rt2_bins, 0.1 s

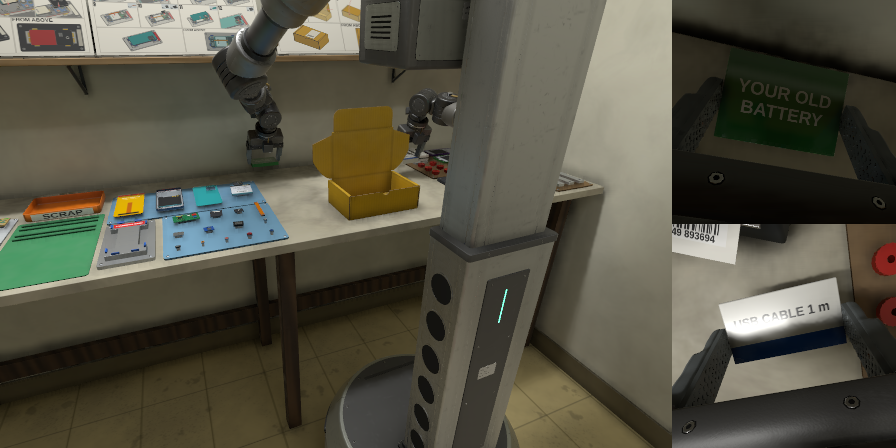R 535 -225 69, 34 0 -94, 2 -100 0, 86. L 718 242 61, 53 -1 -85, -3 -100 0, 91. Base. Camera -614 547 463, 82 -36 -44, -40 -92 1

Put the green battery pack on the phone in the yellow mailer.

0 128 128 128 128 128 128 73 128 128 128 128 128 128 67 128 128 128
